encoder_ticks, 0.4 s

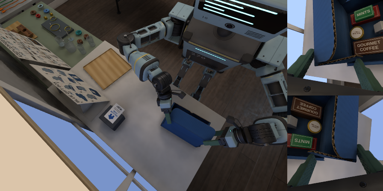R joints 122 36 -85 107 81 -59 -39, 562 -41 208, 37 50 -78, 81 24 54, 80. L joints 93 47 -45 106 84 -77 -69, 570 178 211, 34 -56 -76, -77 30 -57, 81. Torso joints 373. Base. Camera 789 -59 915, -34 -21 -92, -50 87 -1
3437,2459,1079,3261,2974,1378,1600,80,3102,2582,1533,3251,3007,1167,1259,81,373,0,0,2048

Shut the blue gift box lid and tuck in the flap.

3421,2367,1126,3078,3233,1237,1145,80,3181,2481,1493,3091,3145,983,951,80,373,0,0,2048
